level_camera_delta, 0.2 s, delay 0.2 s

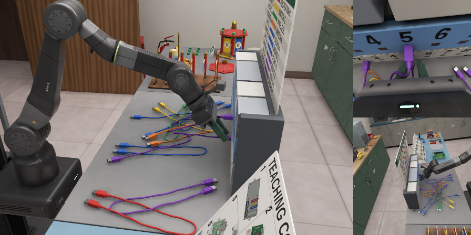R 148 520 839, 61 79 -9, -15 0 -99, 26. Base. Camera 591, 0 48 88, 100 0 0

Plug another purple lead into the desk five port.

R454446506500500501500 B500500500
